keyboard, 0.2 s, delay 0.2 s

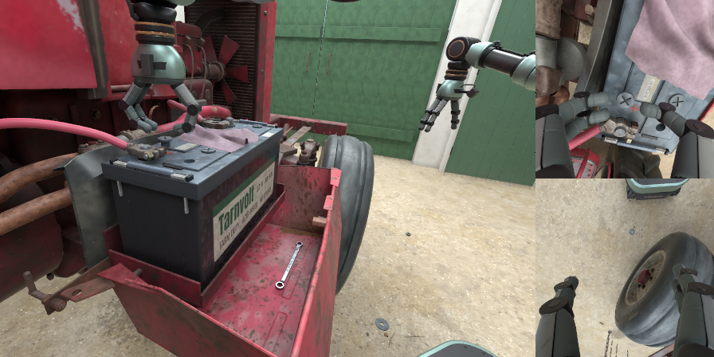R 594 168 917, 0 100 0, -92 0 -40, 126, tips 0 -75 146, 12 74 147, -12 74 147. L -184 133 498, 0 100 0, 99 0 -11, 37, tips 0 28 130, 12 -26 131, -12 -26 130. Camera 1010, 2 40 92, 100 -6 0

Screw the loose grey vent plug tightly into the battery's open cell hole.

L> f3
